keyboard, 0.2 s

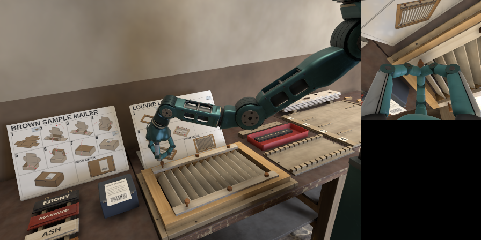R -112 478 760, 0 100 0, 80 0 -61, 0, tips 0 -8 136, 7 4 137, -7 4 137. Base. Camera 1369, -3 38 92, 100 8 0

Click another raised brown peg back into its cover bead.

> f10 middle 0 1 0
